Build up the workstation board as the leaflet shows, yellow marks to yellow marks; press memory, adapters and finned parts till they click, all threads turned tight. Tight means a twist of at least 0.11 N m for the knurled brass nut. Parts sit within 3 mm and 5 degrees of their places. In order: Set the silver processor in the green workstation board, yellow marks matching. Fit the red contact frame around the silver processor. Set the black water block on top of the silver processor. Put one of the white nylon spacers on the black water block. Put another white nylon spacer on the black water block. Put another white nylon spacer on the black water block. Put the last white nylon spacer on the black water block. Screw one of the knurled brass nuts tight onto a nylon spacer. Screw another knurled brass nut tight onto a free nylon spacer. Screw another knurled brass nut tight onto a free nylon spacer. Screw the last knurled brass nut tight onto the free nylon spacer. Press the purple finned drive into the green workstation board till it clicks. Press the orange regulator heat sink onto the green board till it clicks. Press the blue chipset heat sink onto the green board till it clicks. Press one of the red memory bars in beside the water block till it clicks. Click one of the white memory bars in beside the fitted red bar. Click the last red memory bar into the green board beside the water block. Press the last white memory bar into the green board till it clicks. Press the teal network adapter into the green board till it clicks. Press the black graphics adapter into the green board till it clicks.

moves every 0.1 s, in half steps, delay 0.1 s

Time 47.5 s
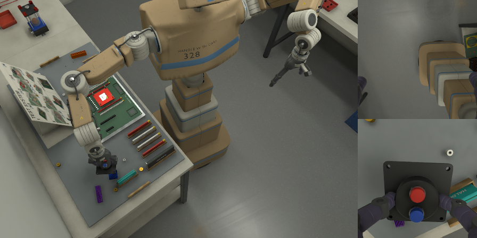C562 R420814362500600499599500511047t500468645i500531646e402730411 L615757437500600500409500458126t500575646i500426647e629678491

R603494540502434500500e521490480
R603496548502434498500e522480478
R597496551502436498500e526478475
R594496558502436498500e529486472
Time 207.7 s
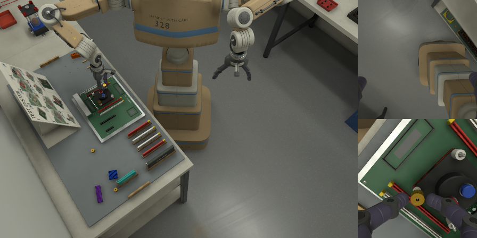C562 R399826477499600499481499402022t500481645i500519646e360733503 L557757438500600500400500505126t500575646i500426647e594678479

R503498504500384500500e500496498
R503498504500380500500i500501500
R502496502500378500500t500499500
R500496502502378500500
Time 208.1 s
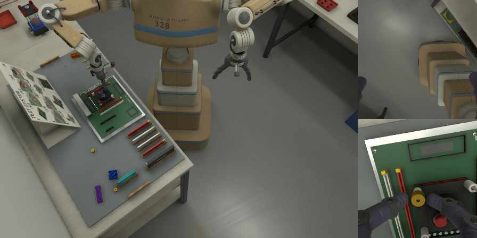C562 R399826477500600499553499415023t500480645i500519646e360732504 L557757438500600500400500505126t500575646i500426647e594678479

R500498502500380500500e501494496
R502498502500380500500
R502496502500378500500
R502496502500380500500
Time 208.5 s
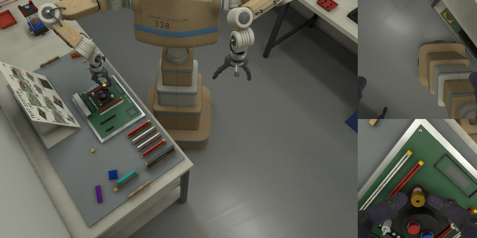C562 R399826477500600500599500487024t500479645i500520646e360732503 L557757438500600500400500505126t500575646i500426647e594678479

R500498502500380500500
R500498502498378500500e503496495
R502496502498378500500
R502496502500380500500t500504500i500496500
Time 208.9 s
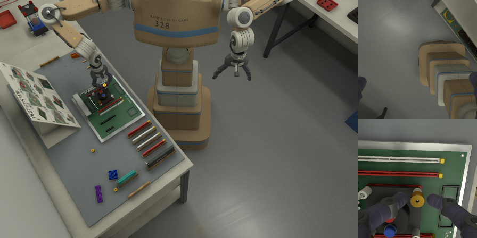C562 R399826477500600500574500568025t500479645i500520646e360732503 L557757438500600500400500505126t500575646i500426647e594678479

R502498502500378500500
R502498502500388500500i500496500
R500496502500428500500t500504500i500496500e499492496
R500496502500470500500i500496500
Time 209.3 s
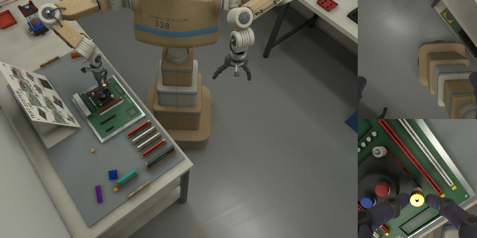C562 R399826477500600500498500600018t500483645i500517646e360732503 L557757438500600500400500505126t500575646i500426647e594678479

Rt500499500i500499500
Rt500507497i500487495
Rt500516492i500475487
Rt500522489i500468482
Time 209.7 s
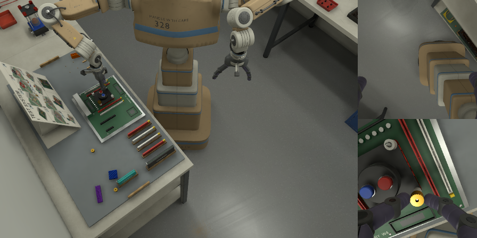C562 R399826477500600500485500599015t500484646i500515646e361731502 L557757438500600500400500505126t500575646i500426647e594678479

R502496502500506500500t500524488i500467480
R502496502500526500500t500522489i500469482
R502496502500548500500t500516493i500477489
R502496502500560500500t500510496i500485493
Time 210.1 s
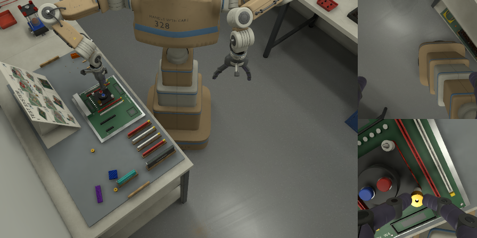C562 R399826477500600501493499600011t500486645i500513645e361731502 L557757438500600500400500505126t500575646i500426647e594678479

R502496502498562500500
R502496502498564500500
R502496502500562500500i500484493
R502496502500562500500
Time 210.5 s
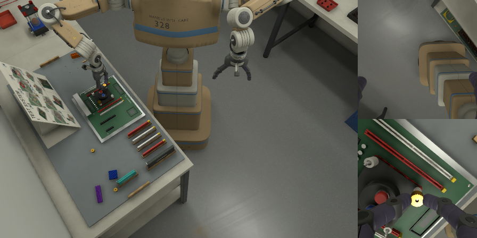C562 R399826477500600500536500593012t500485645i500513646e360732503 L557757438500600500400500505126t500575646i500426647e594678479

R502496502500562500500
R502496502500562500500
R502496502500562500500e505496493
R502496502500562500500
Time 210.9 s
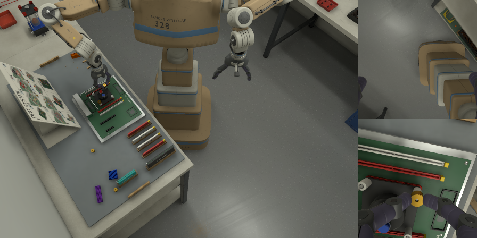C562 R399826477501600500574500568012t500485645i500513646e360732504 L557757438500600500400500505126t500575646i500426647e594678479

R502496500500564500500
R502496502500562500500
R502496502500562500500
R502496502500562500500
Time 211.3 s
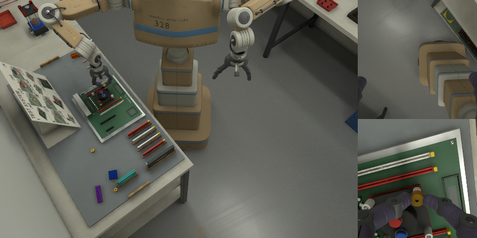C562 R399826477501600500596500529012t500485645i500513646e360732503 L557757438500600500400500505126t500575646i500426647e594678479

R502496502500562500500
R502496502500564500500
R502496502500562500500e503494493
R502496502500562500500
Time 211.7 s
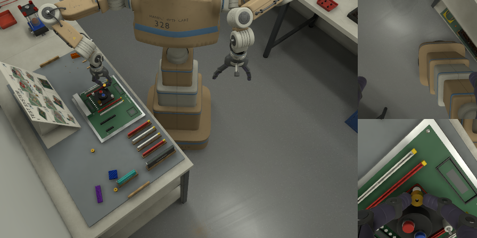C562 R400826477500600499599499484012t500485645i500513646e360732504 L557757438500600500400500505126t500575646i500426647e594678479

R502496502500562500500
R500496502500562500500t500512495i500482492
R500496502500562500500t500511495i500484493
R502496502500562500500
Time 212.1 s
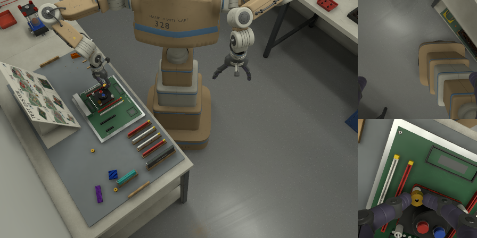C562 R400826477500600499582499442012t500485645i500513646e360732503 L557757438500600500400500505126t500575646i500426647e594678479

R502496502500564500500t500510496
R502496502500562500500
R502496502500564500500
R503496504500562500500t500512495i500482492
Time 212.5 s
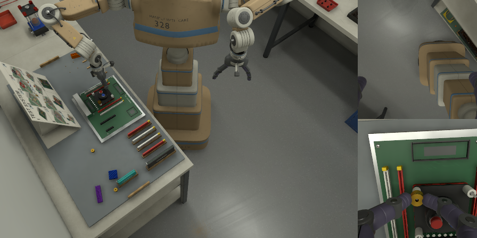C562 R399826477500600499548499412012t500485645i500513646e360733504 L557757438500600500400500505126t500575646i500426647e594678479

R503496504500562500500t500511495i500485493e501496496
R503496504500562500500
R502496502500562500500i500484493
R502496502500562500500
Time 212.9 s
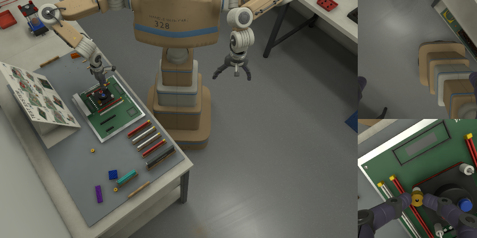C562 R400826477500600499505499400012t500486645i500513646e360732503 L557757438500600500400500505126t500575646i500426647e594678479

R502496502500558500500
R502496502500538500500
Rt500512495i500482492
Rt500514493i500478489
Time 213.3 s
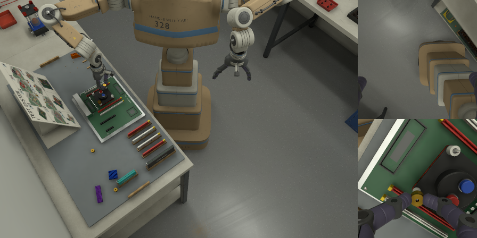C562 R399826477500600499467499406012t500486645i500513646e360733503 L557757438500600500400500505126t500575646i500426647e594678479

Rt500517492i500474487
Rt500514494i500479490
Rt500505498i500493497
Rt500499500i500501500
Rt500497500i500503500
Rt500497500i500503500
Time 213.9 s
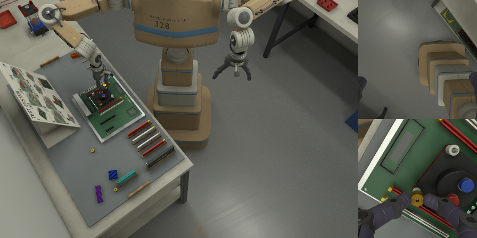C562 R400826477500600499467499406014t500484645i500515646e360733504 L557757438500600500400500505126t500575646i500426647e594678479

hold
R500498502500494500500
R500498502500452500500t500499500i500502500
R501498504500408500500t500498501i500502501
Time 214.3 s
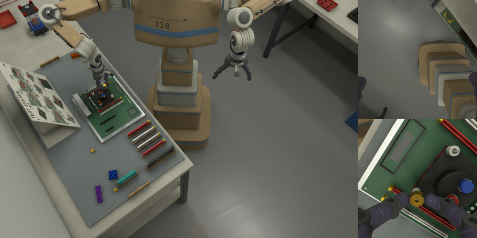C562 R400826477500600499471499404019t500482645i500517646e360733504 L557757438500600500400500505126t500575646i500426647e594678479

R501496504500384502500i500502501e503496493
R501496504500380502500i500502501
R502498502500380500500t500499500
R502498502500380500500e501496496
